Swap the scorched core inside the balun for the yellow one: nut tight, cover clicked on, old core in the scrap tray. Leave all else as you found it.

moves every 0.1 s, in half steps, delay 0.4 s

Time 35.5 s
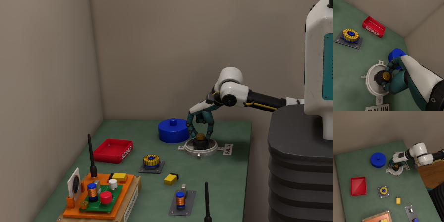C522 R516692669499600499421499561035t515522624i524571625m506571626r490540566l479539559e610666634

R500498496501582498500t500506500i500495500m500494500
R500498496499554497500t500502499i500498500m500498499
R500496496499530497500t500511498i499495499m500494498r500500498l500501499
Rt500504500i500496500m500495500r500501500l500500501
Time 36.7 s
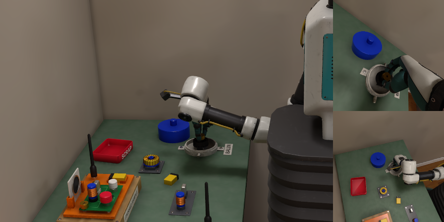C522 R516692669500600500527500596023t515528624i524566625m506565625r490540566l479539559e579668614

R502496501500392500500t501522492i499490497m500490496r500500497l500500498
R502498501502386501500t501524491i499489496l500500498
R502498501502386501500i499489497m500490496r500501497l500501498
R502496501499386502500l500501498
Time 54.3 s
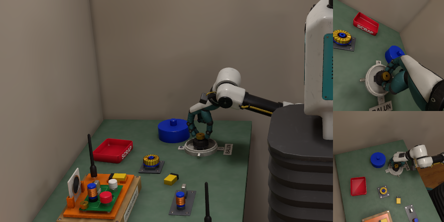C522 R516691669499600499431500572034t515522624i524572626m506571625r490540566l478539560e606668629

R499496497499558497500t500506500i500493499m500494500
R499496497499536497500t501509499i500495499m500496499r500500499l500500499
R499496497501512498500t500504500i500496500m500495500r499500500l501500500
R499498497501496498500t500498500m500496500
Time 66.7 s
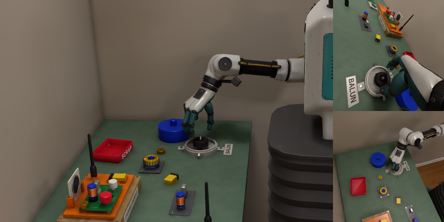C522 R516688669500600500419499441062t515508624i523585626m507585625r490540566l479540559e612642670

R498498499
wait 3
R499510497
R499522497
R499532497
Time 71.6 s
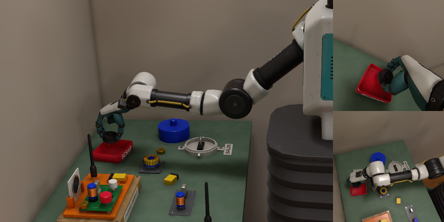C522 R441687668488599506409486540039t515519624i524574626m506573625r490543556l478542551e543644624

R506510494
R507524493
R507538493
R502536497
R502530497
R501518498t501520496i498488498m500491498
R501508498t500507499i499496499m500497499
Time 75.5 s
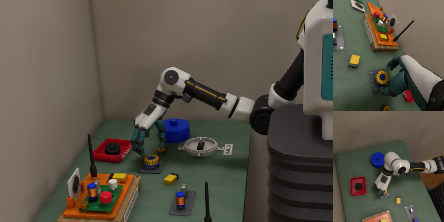C522 R477688641499600500419500442062t514508624i524585626m506585625r490541566l478539560e565660628

hold
hold
hold
hold
R497508498
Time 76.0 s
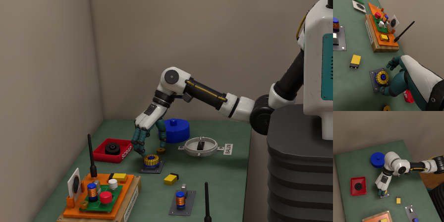C522 R477688641500600500419500441062t514508624i524585626m506585625r490541566l478539560e565660628

R492520495
R492530495
R496534495
R499530497
R501522498t501506500i500495500m500494500
R501510498t501512500i500489500m500488500
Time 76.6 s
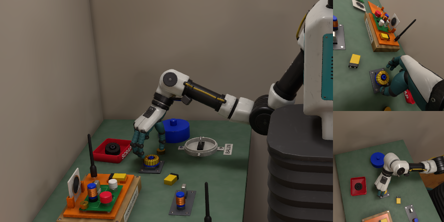C522 R476691641500600500419500441062t514508624i524585626m506585625r490541566l478539560e565660627

Rt500512500i500489500m500488500
Rt500511500i500488500m500488500
R501498498t500499500i500497500m500498500
Rt501509498i499496498m500497498r500500499l501500498
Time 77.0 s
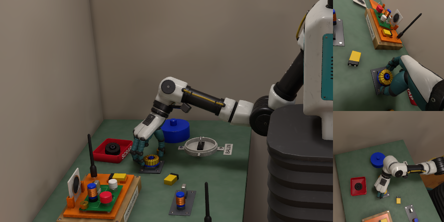C522 R475697641500600500419500441056t515511624i524582626m506581625r490541566l478539560e565660626

Rt502520496i499493498m500494497r500500497l501500497
Rt502527493i499489497m500490496
R502488497t502524494r500500497l501500497
R502472497t502525493i498485497m500487496r500500497
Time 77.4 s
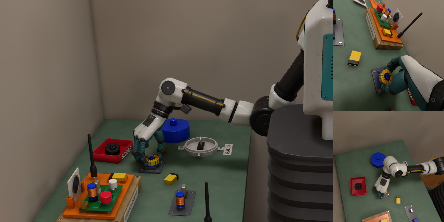C522 R475697641500600500419500441042t515516625i524573626m506573626r490541566l478539560e565660626

R506452501t502525494l501500497
R515436510r500500497
R537440523l500500498
R563458542r500501497l500501498
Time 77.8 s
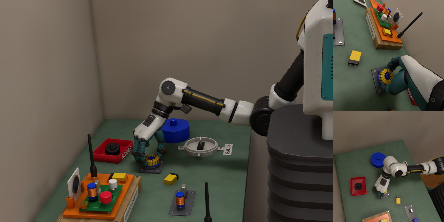C522 R475696641500600500419500441039t515520624i524574625m506573625r490540562l479539556e565660626

R584480557
R596492565
R598496566t502526493i498486497r499501498l500501499
R598498566
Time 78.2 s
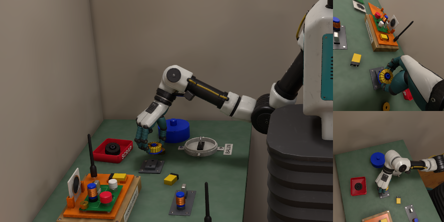C522 R480686644499600500419500441039t515519624i524573625m506572625r490540559l479539553e566660630

R595496564
R586496559r500502499l500501499
R570496546
R552496535
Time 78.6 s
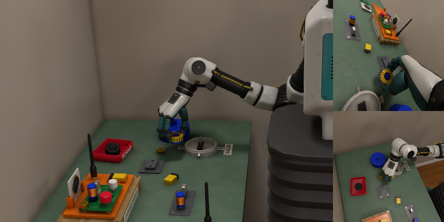C522 R497685656499600500419500441039t515519624i524573625m506572625r490542557l479540552e585659647

R531496519
hold
hold
hold
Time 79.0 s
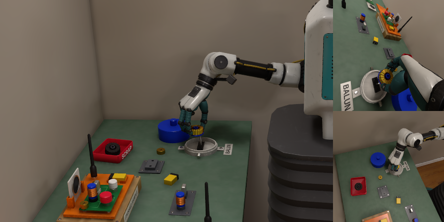C522 R513685667500600500419500441039t515519624i524573625m506572625r490543556l478542551e607646667

hold
hold
hold
hold
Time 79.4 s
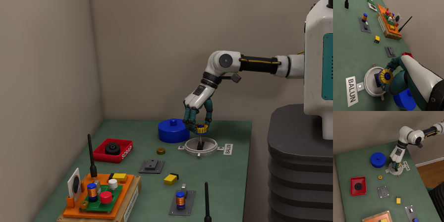C522 R516685669500600500419499441039t515519624i524573625m506572625r490543556l478542551e612639672

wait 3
R499506497
R499514497
R499520497
R498516499
R498514499
R498510499
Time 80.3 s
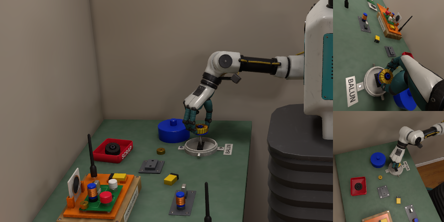C522 R516686669500600500419500441039t515519624i524573625m506572625r490543556l478542551e612640672

R499506497
hold
hold
hold
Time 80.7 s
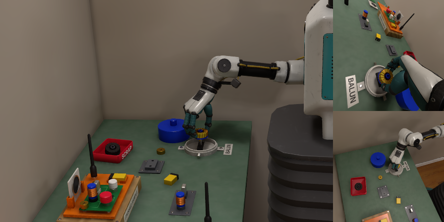C522 R516690669500600500419500441039t515519624i524573625m506572625r490543556l478542551e611643669

R501508498
R501518498501500498500
R499524497
R499520497
R499518497
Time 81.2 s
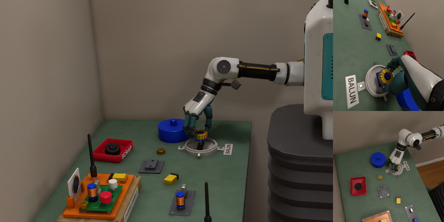C522 R515691669500600500419500441039t515519624i524573625m506572625r490543556l478542551e611644668

R501516498
R499508497
hold
hold
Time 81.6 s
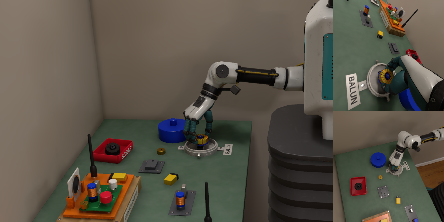C522 R516695669500600500419500441039t515519624i524573625m506572625r490543556l478542551e610647666

R501500498t502520496i498489498m500491498
Rt500507499i499496499m500497499
Rt500499500i500501500m500501500
Rt500497500i500503500m500503500
Rt500495500i500505500m500505500
Rt500493500i500508500m500508500r500498504l500499503
Rt500496500i500505500r500499503
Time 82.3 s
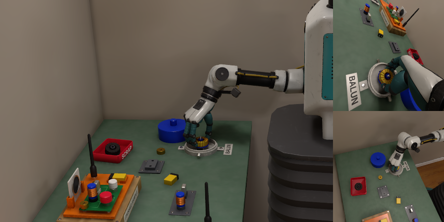C522 R516697669500600500419500441040t515518624i524574625m506573625r490543556l478542551e610648664

Ri500502500r500498507l501498506
R499494497m501500500r500499504l500499503
R499480497t500501500r500500504
R498464499r500500502l500500502
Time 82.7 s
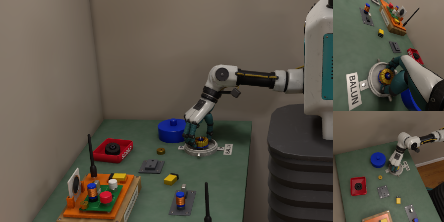C522 R516698669500600500419500441053t515512624i524581625m506580625r490542558l478541552e610648664

R494444499r500500502
R485438498t500505500i500495500m500495500r500499503l501499503
R457460494r500499502
R425492491t500505500i500495500m500496500
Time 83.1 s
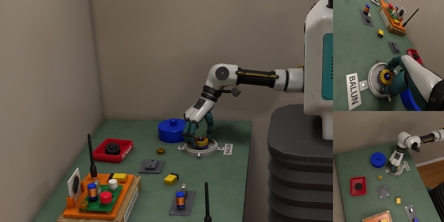C522 R516696669500600500419500441055t515512624i524582625m507581625r490541563l478540556e610648665

R398518486t500504500i500495500m500496500
R391524486t500504500i500495500m500496500
R397526487t500504500
R409522488t500505500i499497500m500498500l500501500
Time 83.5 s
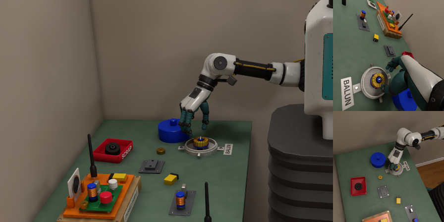C522 R511687669500600500419500441046t515516624i524577625m507577625r490540566l479539559e607645668

R433516491t500502500i500499500
R455508493t500508498i499496499m500496499r500500499l500501499
R480502497t499499500i500501500m500500501r499500500l500500501
Rr500500501l500500501
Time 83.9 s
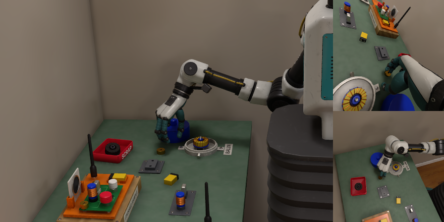C522 R490692667501600499419500441037t515521624i524572625m507573625r490540566l479539559e582655652

R501498498t500496501m500502501r500500501
hold
hold
hold
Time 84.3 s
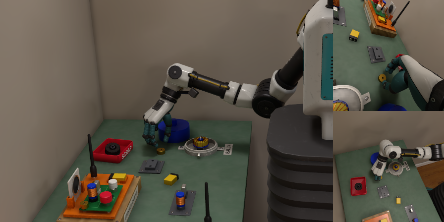C522 R482694666501600500419501441031t515525624i523570625m507571625r490540566l478539559e570654646

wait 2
R502506497
R502516497
R502524497
R501526498
R501522498
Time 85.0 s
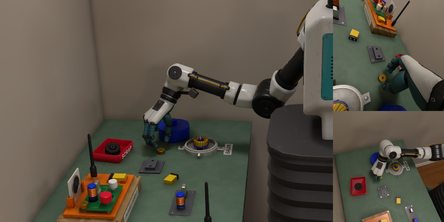C522 R482695666500600500419500441035t515522624i523572625m507572626r490540567l478539560e570654646

R501516498t500507500i500494500m500493500
R501506498t500503499i500498500m500498499r500500499
R501502498t500511498i500495499m499495498r500500498l501500498
Rt500504500i500495500m500495500r500500499l501500500
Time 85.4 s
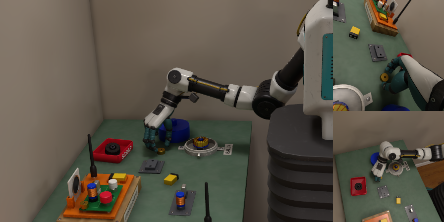C522 R482699666500600500419500441035t515522624i523572625m507572626r490540567l478539560e570655645

Rt500502501i500496501m500496501
Rt500498500i500501500m500501500r500500501
R504498498t501510497i499497498m500498498r500500499l500500499
Rt502520494i499493497m500494497r500500497l500500497
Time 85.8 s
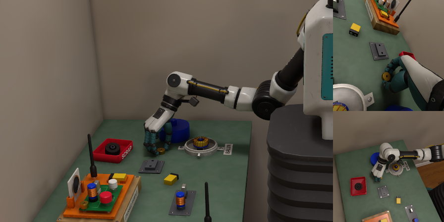C522 R482702666500600500419500441026t515527624i523568625m506568625r490540566l479539560e569655645

Rt502524492i499489497m499490496
R501488498t502521492i499488497r500500497l501500497
R501474498t502521493i498487497m500488496r500500497
R504454498500498500500m500488496l501500498
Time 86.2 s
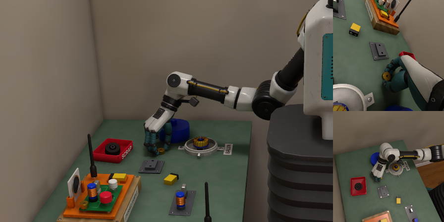C522 R482702666500600500419500441023t515529624i524567625m506566625r490540566l479539560e569655645

R508436498499496502500t502521492i498487496r500500497l500500498
R523434500500490500500l500500498
R546444503500480500500
R566464504500470500500m500490496r500501498l500501498
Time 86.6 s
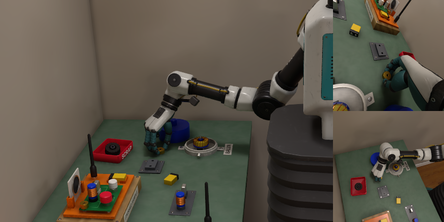C522 R482700666501600500419500441019t515532623i524567625m506565624r490540562l479539556e570655645

R578480507500464500500
R586492506500462500500
R587496507500462500500r500501499l500501499
R584498505498464499500
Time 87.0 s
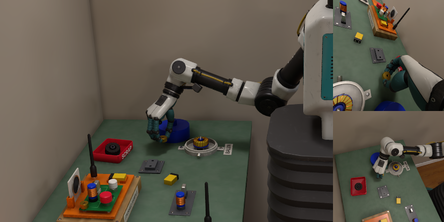C522 R486690666500600500423500436019t515531624i524566625m506565625r490540559l479540554e573654650

R574498506498466499500
R562498503498472499500r499501499
R544496501500480500500
R526496500500488500500
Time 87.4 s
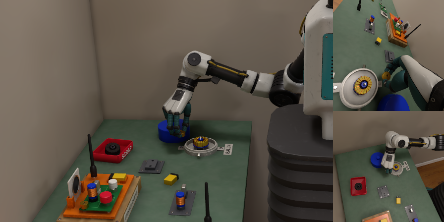C522 R502687668500600501441500419019t515531624i524566625m506565625r490541557l479541552e586651659

R512496500
hold
hold
hold
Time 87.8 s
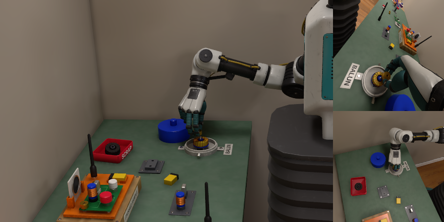C522 R514688669500600500457500410019t515531624i524566625m506565625r490542556l478541551e596647666

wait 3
R499506497
R501514498
R501518498
R500516500
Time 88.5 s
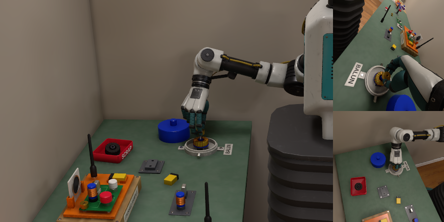C522 R516687669500600500459500409019t515531624i524566625m506565625r490542556l478541551e597646667

hold
R499502497
hold
hold
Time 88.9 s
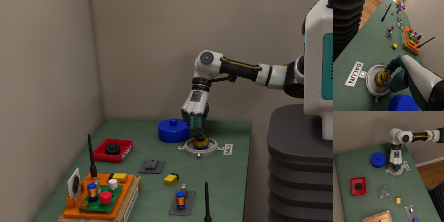C522 R516691669500600500459500409019t515531624i524566625m506565625r490542556l478541551e597647666

R501498498500528500500
R502498497500558500500
R504498498500584500500
R504500498500596500500
R502498497500600500500
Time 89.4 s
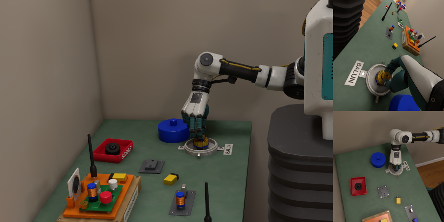C522 R516691670500600500459500409019t515531624i524565625m506564624r490542556l478541551e596648665

R500498496502600501500
R500498496502600501500
R500498496502604501500
R500498496500606500500
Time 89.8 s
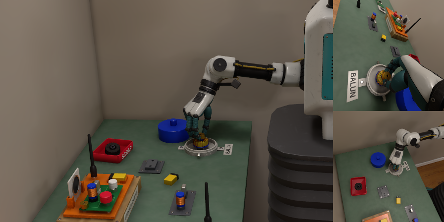C522 R516691670500600500422500438019t515531623i524566625m506565625r490542556l478541551e610644668

R500498496500610500500
R499498497501616498500
R498498496501622498500
R499498494501624498500
